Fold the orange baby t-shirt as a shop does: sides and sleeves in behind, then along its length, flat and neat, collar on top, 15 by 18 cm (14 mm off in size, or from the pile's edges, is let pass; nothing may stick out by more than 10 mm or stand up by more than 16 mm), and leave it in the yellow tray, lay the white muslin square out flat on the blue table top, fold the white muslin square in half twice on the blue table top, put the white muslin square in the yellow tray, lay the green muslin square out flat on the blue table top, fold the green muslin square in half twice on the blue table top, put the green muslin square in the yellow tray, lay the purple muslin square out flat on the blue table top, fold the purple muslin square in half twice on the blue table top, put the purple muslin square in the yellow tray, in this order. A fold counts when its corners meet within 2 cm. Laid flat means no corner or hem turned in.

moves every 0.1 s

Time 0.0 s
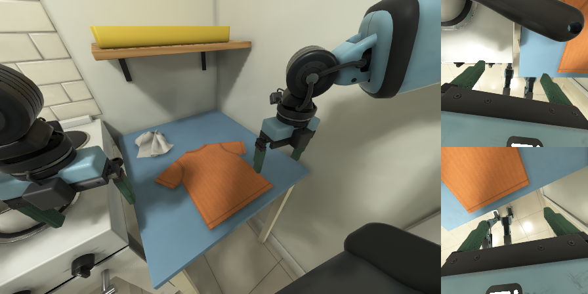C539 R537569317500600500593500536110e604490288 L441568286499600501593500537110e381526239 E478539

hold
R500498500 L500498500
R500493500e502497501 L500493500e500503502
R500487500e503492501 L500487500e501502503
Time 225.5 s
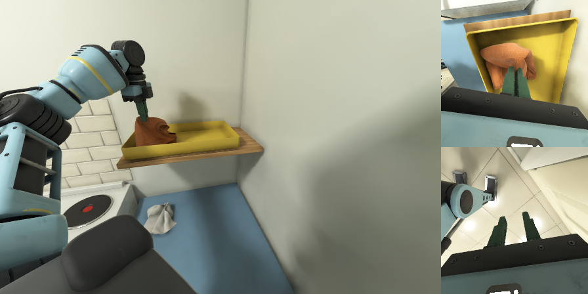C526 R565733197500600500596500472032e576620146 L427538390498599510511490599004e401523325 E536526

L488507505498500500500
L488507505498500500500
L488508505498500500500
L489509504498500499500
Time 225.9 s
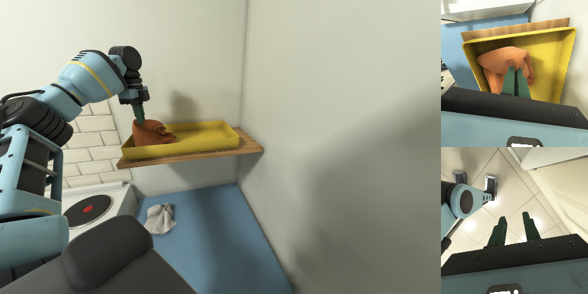C526 R565733197500600500596500472032e576620146 L422541393498600507510493599004e401524325 E536526

L491509504
L494509504499500500500
L496509503
L498509503
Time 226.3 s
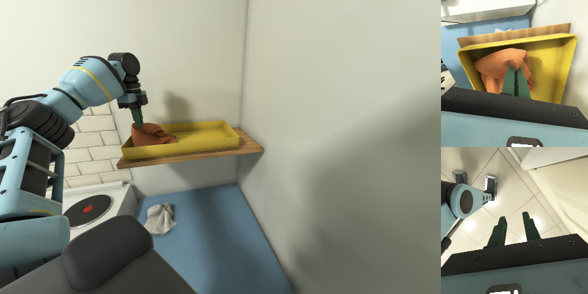C526 R565733197500600500596500472032e576620146 L419545394499600505510495599004e400526326 E536526

L499510503
L499510502
L498510502
L498509502
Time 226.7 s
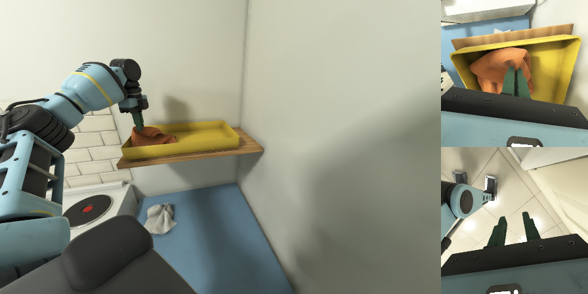C526 R565733197500600500596500472032e576620146 L418549395499600505510495599004e399528326 E536526

L499509502
L500508501
L500508501
L500507501
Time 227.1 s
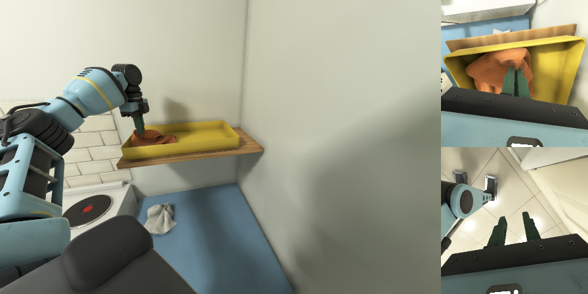C526 R565733197500600500596500472032e576620146 L418553396499600505510495599004e398530326 E536526

L500506500
L500503500
hold
hold
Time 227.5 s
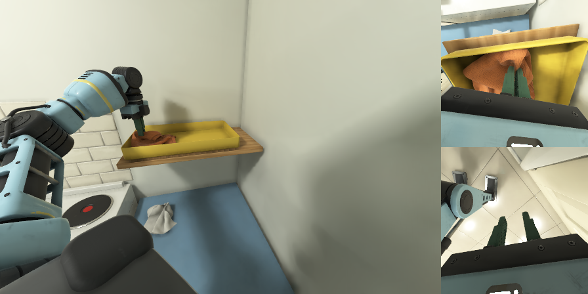C526 R565733197500600500596500472032e576620146 L418555396499600505510495599004e398531326 E536526

L502494500
L504489499501500500500
L506484499503500501500
L507482499503500501500
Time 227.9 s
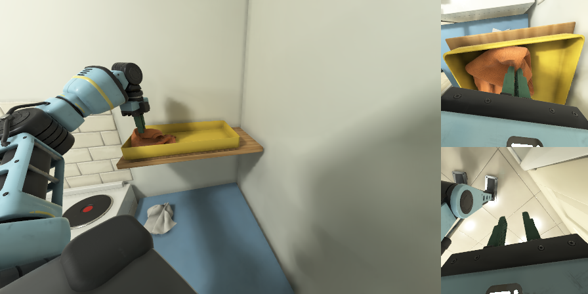C526 R565733197500600500596500472032e576620146 L419551396498600507510493599004e399529326 E536526

L509480499503501501500
L510479499504501501500
L512477499505500501500
L514476499506500501500
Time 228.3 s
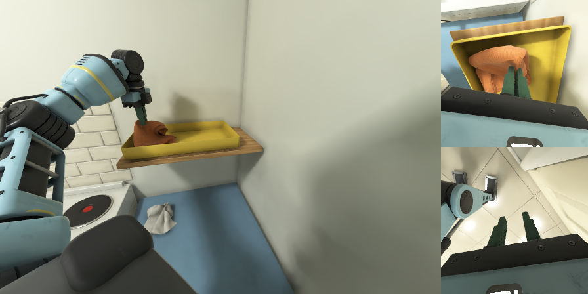C526 R565733197500600500596500472032e576620146 L423543395497599512511488599004e401525326 E536526

L516476499507500501500
L519476499508501501500
L522475500509502499500
L524475500510503498500
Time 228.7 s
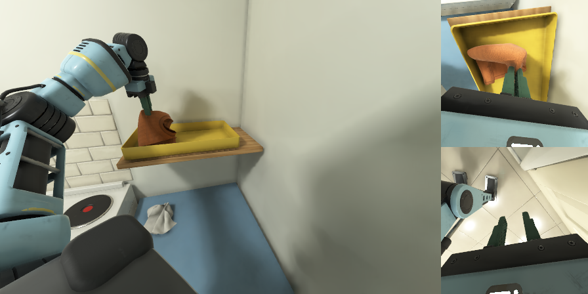C526 R565733197500600500596500472032e576620146 L431531395496597525512476596004e403521325 E536526

L526476499511503497500
L527477499511503497500
L526478500510503498500
L526480500509503498500e505490497
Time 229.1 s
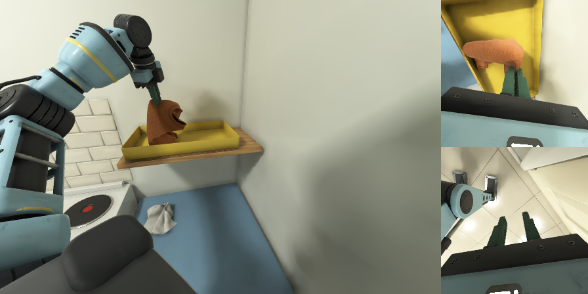C526 R565733197500600500596500472032e576620146 L443521395501592539515461591004e405518325 E536526

L526481499508503498500
L524482498508503499500
L522484499507502499500
L521486500506502499500
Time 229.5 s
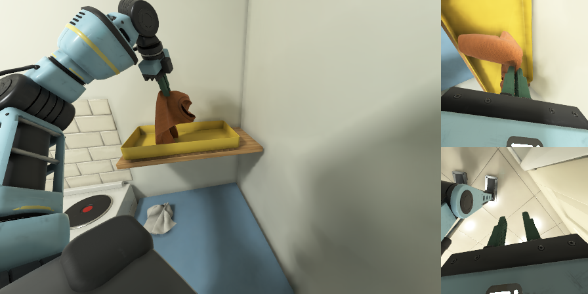C526 R565732197500600500596500472032e575620146 L453513394505587550517450585004e408513324 E536526

L520488500505502499500
L518489499505501499500
L515491499504501499500
L512494499503501500500
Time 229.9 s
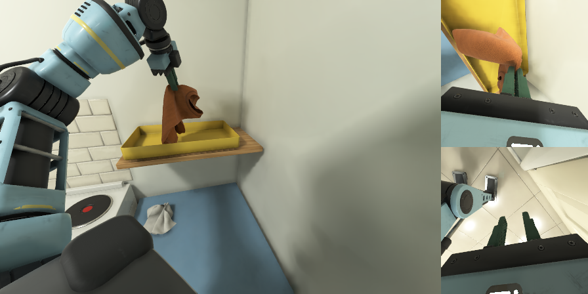C526 R565733197500600500596500472032e575620146 L460508393507583555518445581004e411511324 E536526

L507497500502501500500
hold
hold
hold
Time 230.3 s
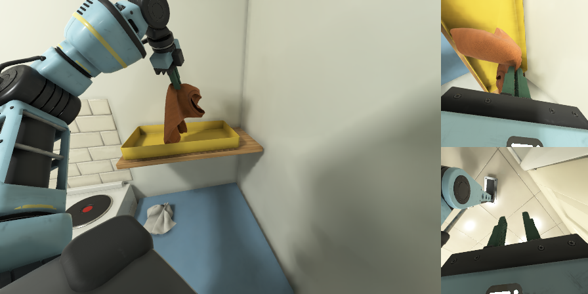C526 R565732197500600500596500472032e575620146 L462508393507582557519443580004e412510325 E536526

hold
hold
hold
B494497500
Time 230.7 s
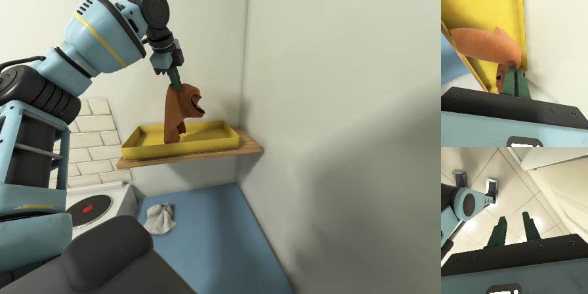C526 R565733197500600500596500472032e575620146 L462508393507582557519443580004e412510325 E536526

B481492501
B467487502
B455482503
B447479504
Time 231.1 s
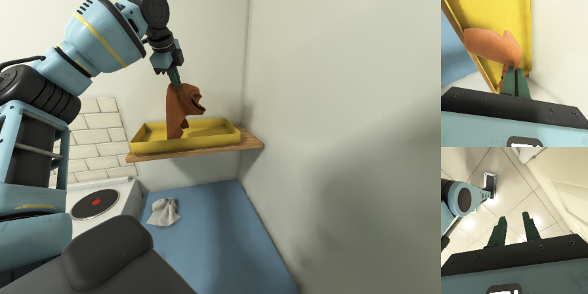C526 R565732196500600500596500472032e575620142 L462508393507583556519444581004e410510320 E536526

B445478504
B448479503
B454481503
B464485503
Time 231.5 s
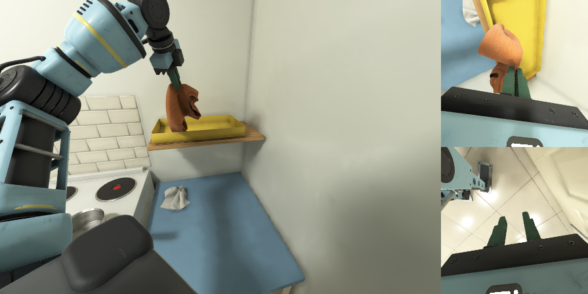C526 R565733197500600500596500472032e576620147 L462507393507582557519443580004e412510325 E536526

B478491502
hold
hold
hold
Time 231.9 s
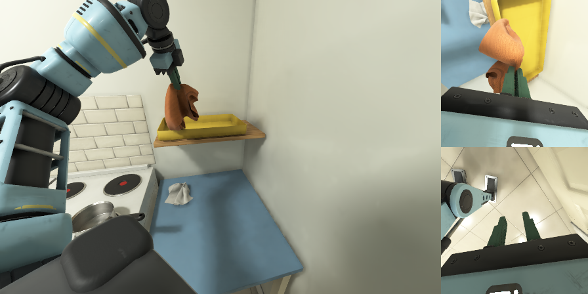C526 R565733197500600500596500472032e576620146 L462508393507582557519443580004e412510325 E536526

hold
hold
hold
hold
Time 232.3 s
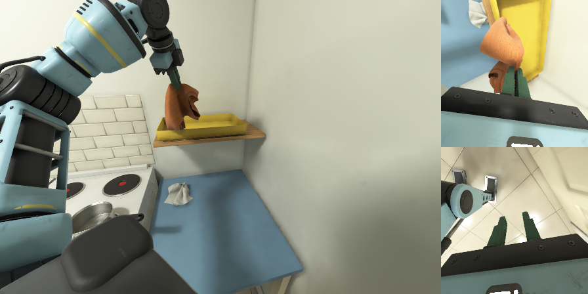C526 R565733197500600500596500472032e576620147 L462507393507582557519443580004e412510325 E536526

hold
hold
hold
hold
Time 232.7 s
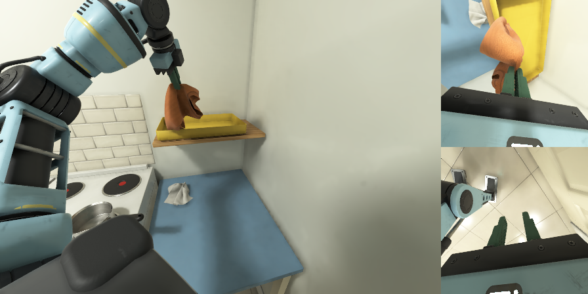C526 R565732197500600500596500472032e575620146 L462508393507582557519443580004e412510325 E536526

hold
hold
hold
hold
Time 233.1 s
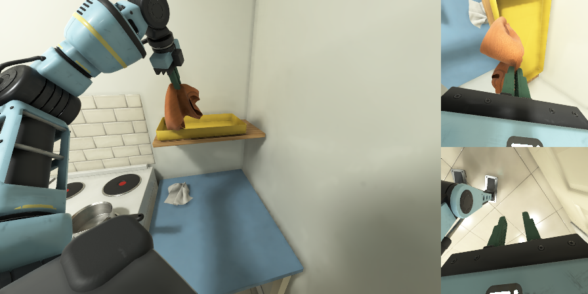C526 R565732197500600500596500472032e575620146 L462508393507582557519443580004e412510324 E536526

hold
hold
hold
hold
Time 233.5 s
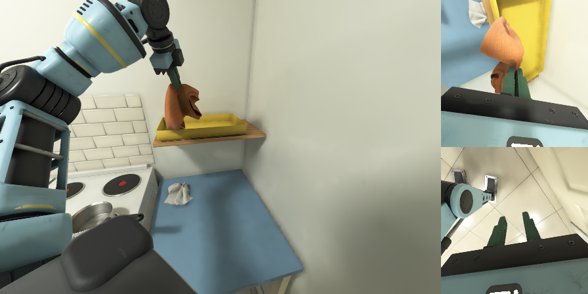C526 R565732197500600500596500472032e575620146 L462508393507582557519443580004e412510325 E536526

hold
hold
hold
hold
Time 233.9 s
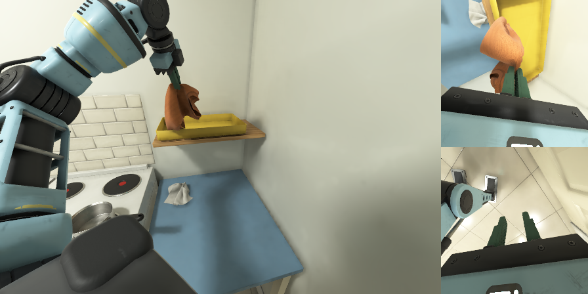C526 R565732197500600500596500472032e575620146 L462508393507582557519443580004e412510325 E536526

hold
hold
hold
hold
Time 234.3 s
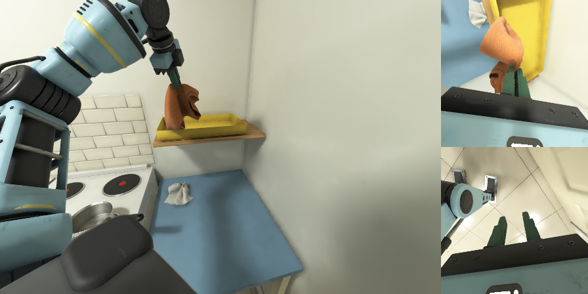C526 R565732197500600500596500472032e575620146 L462508393507582557519443580004e412510325 E536526

hold
L504503495500501501500
L509505489500502502500
L513507485500503502500
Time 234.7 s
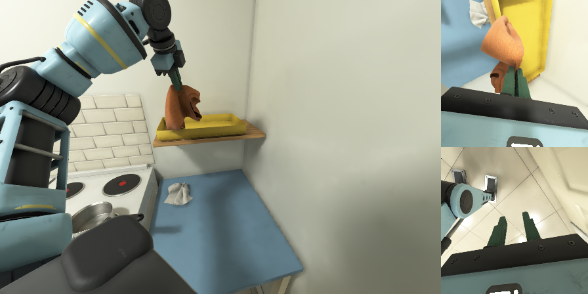C526 R565732197500600500596500472032e576620146 L464509391507582557521443580004e411511324 E536526

L515509483499504502500
L516512481499505503500
L516515480499505504500
L517517478499505504500
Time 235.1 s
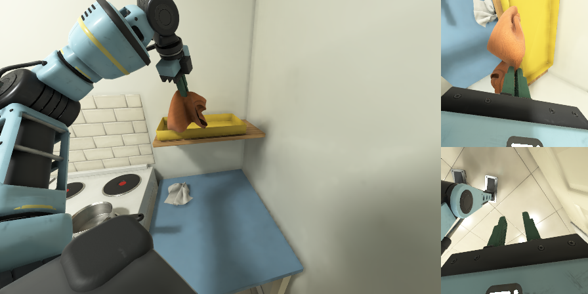C526 R565732197500600500596500472032e575620146 L471514383506583556528445579004e410512325 E536526

L517519478499505504500e498502500
L514522479499504503500e495502498
L512524480499504503500
L510527481498505504500
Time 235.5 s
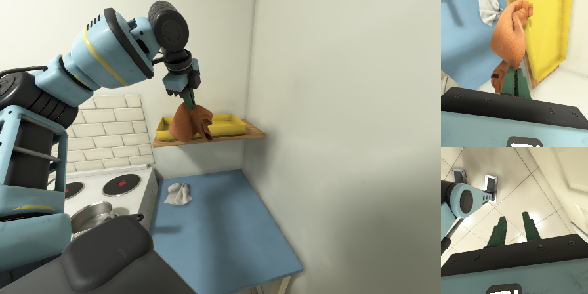C526 R565732196500600500596500472032e575620146 L477523374505584554536448577004e409513325 E536526

L510528481498505504500
L509531482497504503500
L508533483497503503500
L507533485497503502500
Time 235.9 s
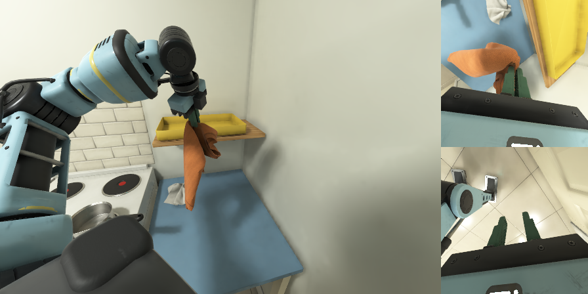C526 R565732197500600500596500472032e575620146 L480534367504586552543452577004e408517326 E536526

L506533487497503502500
L505533488497503502500e498507503
L504532490497503502500e498506502
L503528492497502502500
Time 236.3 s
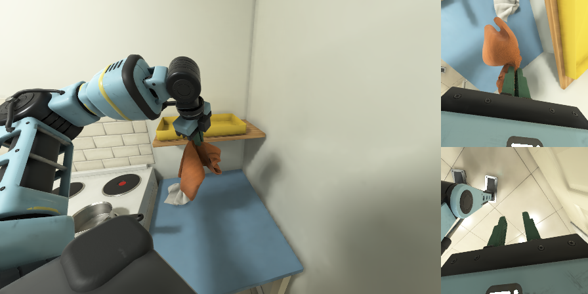C526 R565732197500600500596500472032e575620146 L483549362504588548547456576004e407520328 E536526

L502526493497501501500
L501522495497501501500
L500518497
L500511498
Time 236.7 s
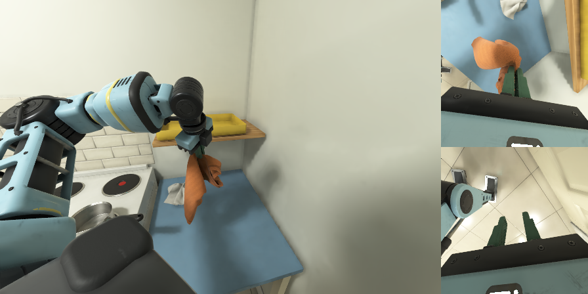C526 R565732196500600500596500472032e575620146 L483560359503590544549460577004e406524329 E536526

hold
hold
L500500500
hold
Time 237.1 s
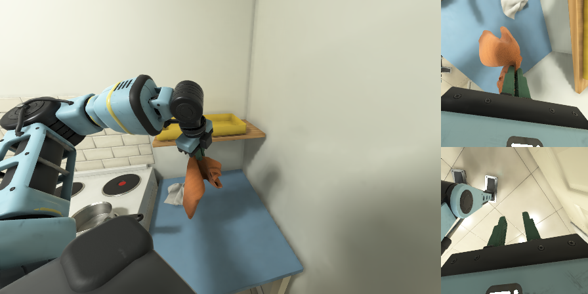C526 R565732197500600500596500472032e575620146 L483561359503590544549460577004e406524329 E536526

hold
hold
hold
L501500500
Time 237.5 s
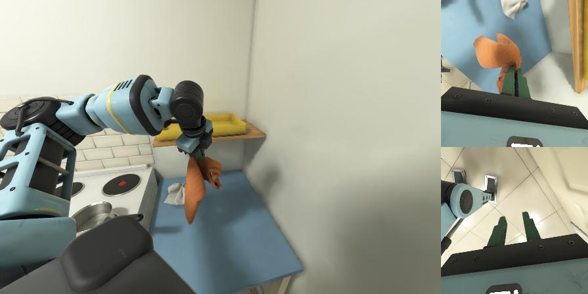C526 R565732196500600500596500472032e575620146 L483561359503590544549460577004e406524329 E536526

L503500500500501500500 B500501501
L505500500 B500501503
L507500500500502500500 B499502506
L511500500 B498503508
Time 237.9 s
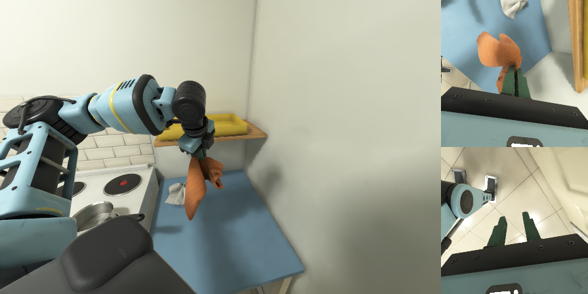C526 R565732196500600500596500472032e575620146 L485561359503590544550460577004e407523329 E536526

L514500500500502500500 B498504510
L516500500500503500500 B498504512
L519500500500503500500e515490503 B497505514
L522500500500503500500e518488503 B497506516
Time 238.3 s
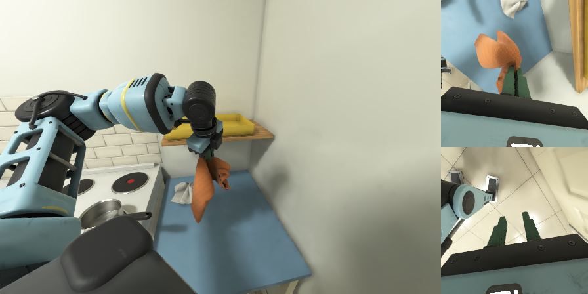C526 R565732197500600500596500472032e575620146 L492561359505590544553460575004e414520331 E536526

L524499499500504500500 B497507518
L526501499499504500500 B497507519
L528500498500504500500 B496507520
L529500497500505500500 B496507522
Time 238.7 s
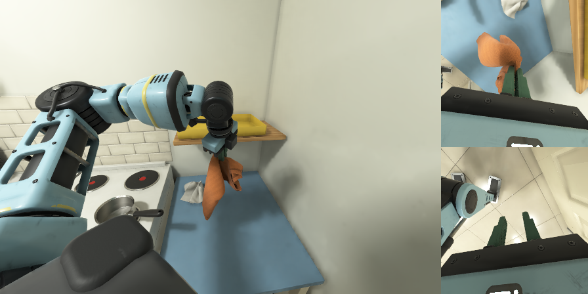C526 R565732197500600500596500472032e575620146 L504561359507590543557461572004e423516333 E536526

L530499496500505499500 B495508523
L531500496500505499500 B495509523
L532500496500505500500e528492502 B495509523
L532500496500505500500e528491500 B496509524
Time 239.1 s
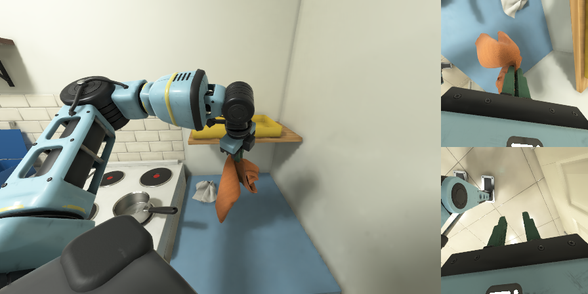C526 R565732197500600500596500472032e576620146 L517561357510590543562461568004e435513335 E536526

L533500495500505500500 B496508525
L532500493500505500500 B496508524
L531501493500505500500 B495509523
L530499493501505499500 B495509523
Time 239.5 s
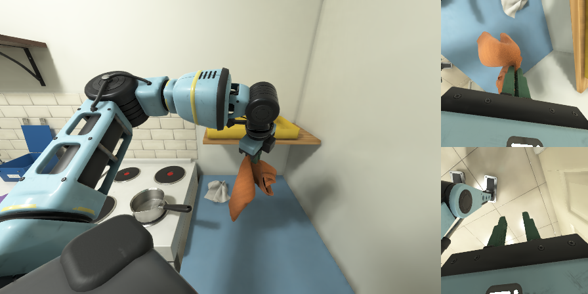C526 R565733197500600500596500472032e575620147 L531561355513590542567461563004e447512335 E536526

L528500493500505499500 B496508523
L528500493500505500500 B496507522
L528501493500504500500e524497496 B496507520
L525500492500504500500 B496507518
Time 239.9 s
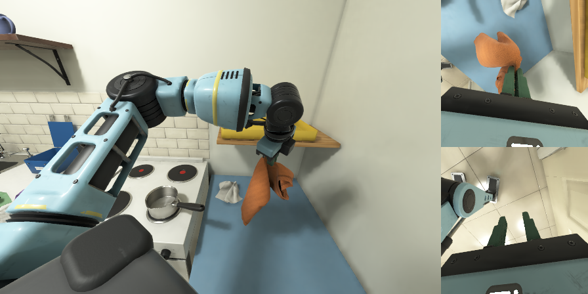C526 R565733197500600500596500472032e575620146 L543562352516590541571461559004e457511334 E536526

L521499492500504500500 B497507517
L519499494500503500500 B497506516
L517500495500503500500 B498505514
L515501495 B498504512
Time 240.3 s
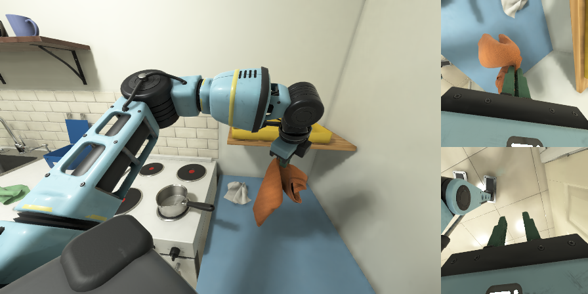C526 R565733197500600500596500472032e576620147 L551561349518590540573461555004e465511333 E536526

L513500495501502500500 B498503510
L510500496 B498503507
L506499497500501500500 B499502505
L503500499
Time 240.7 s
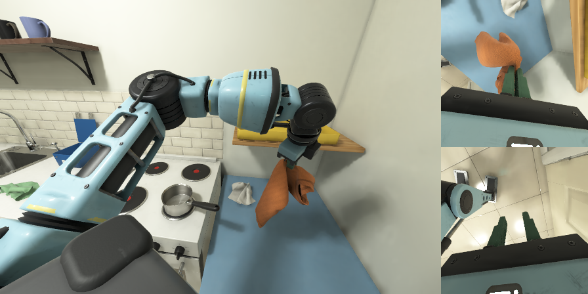C526 R565733197500600500596500472032e576620146 L556561347519590540575461553004e469512332 E536526

B500500501
hold
hold
hold
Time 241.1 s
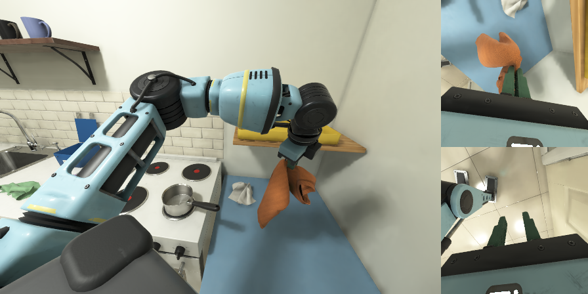C526 R565733197500600500596500472032e575620146 L556561347519590540575461553004e469512332 E536526

hold
hold
hold
hold
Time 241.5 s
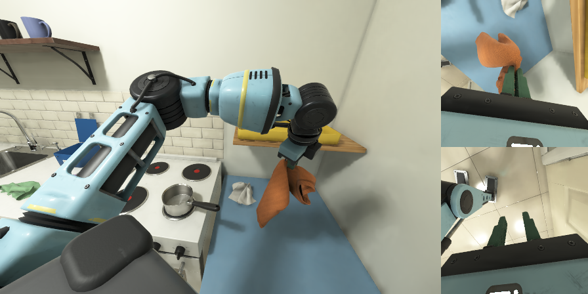C526 R565733197500600500596500472032e576620146 L556561347519590540575461553004e469512332 E536526

hold
E491503
E467510
E436520
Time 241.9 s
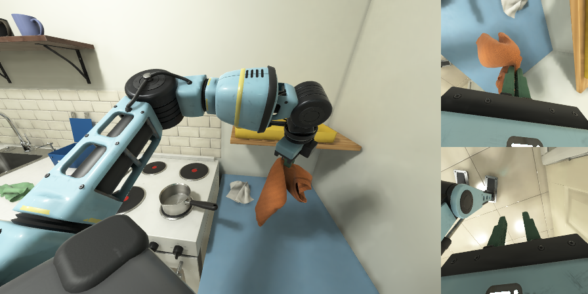C526 R566732198500600500597500474032e577620148 L554561348518590540574461555004e467512332 E535526

E412528
E407530
E425524
hold
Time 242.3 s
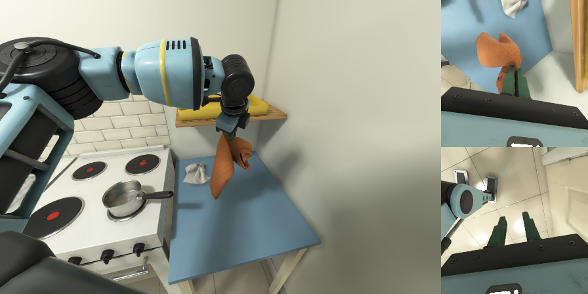C532 R572730223500600500600500508032e599618179 L510559360503590544551461577004e434509315 E515532

hold
hold
hold
hold
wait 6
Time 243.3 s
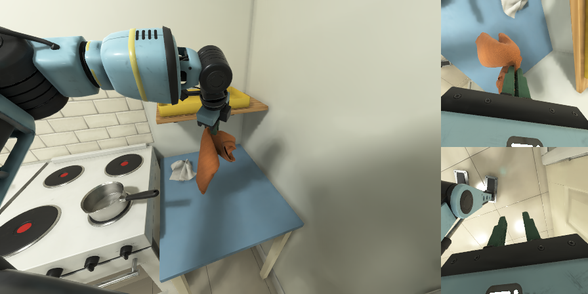C534 R572729231500600500598500519032e604617191 L495558360498590544542461582004e425508307 E509534

L501501497500503501500
L502502494499505502500
L502502493499506503500
L503502492499507503500
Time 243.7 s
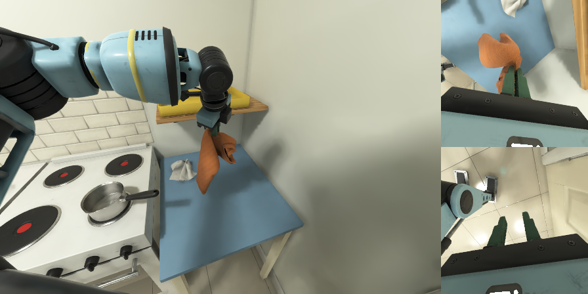C534 R572729231500600500598500519032e604617191 L496559359499590543548462579004e425508307 E509534

L503503490498509504500
L503504489498510504500
L504504489498510504500
L504504489498511504500
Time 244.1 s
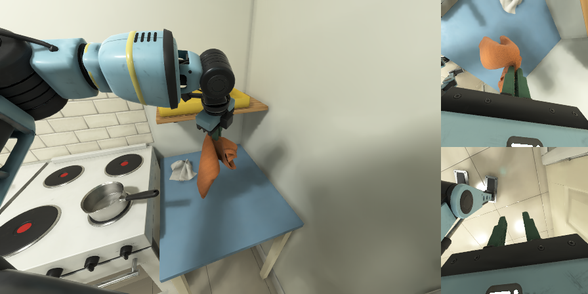C534 R572729231500600500598500519032e604617191 L497560355499591542559467574004e425509308 E509534

L504504488498512505500
L504505487498513505500
L505505486498514505500
L505506487498514505500e500499499
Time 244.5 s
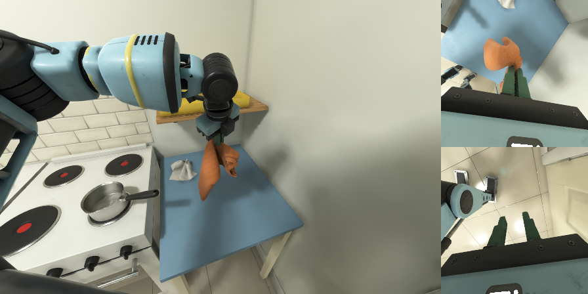C534 R572729231500600500598500519032e604617191 L499562349500592539575474560004e425509308 E509534

L505506486498514505500
L505506486497515505500
L504508486497516505500
L504507487497516504500
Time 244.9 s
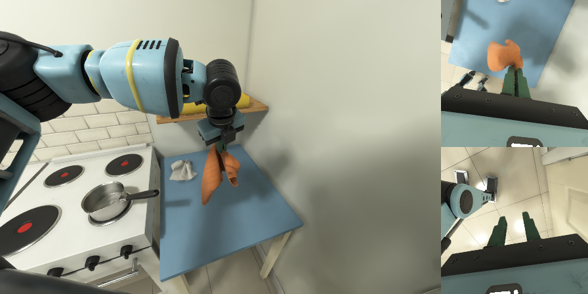C534 R572730231500600500598500519032e604617191 L501565343501594535589483543004e425510309 E509534

L504507487498517504500
L505507486498517504500
L505507486497517505500
L505507486497517505500e503501501
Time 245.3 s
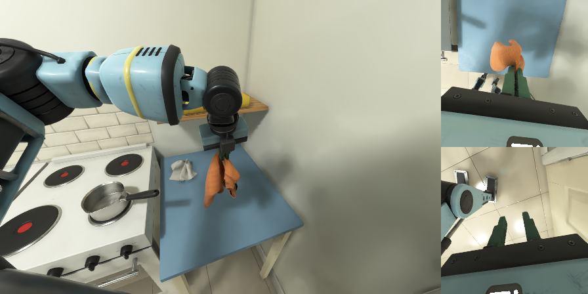C534 R572729231500600500598500519032e604617191 L503568337504595531598490520004e425512310 E509534

L505507486497517504500e502501501
L505507486497518504500
L505508486497518504500
L505507487498517504500
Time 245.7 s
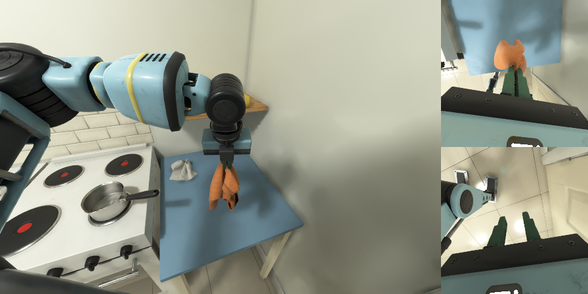C534 R572729231500600500598500519032e604617191 L505572331505596526600496494004e426513310 E509534

L504507488498516503500
L504508489497516503500
L504509491497515503500
L503509493498515503500
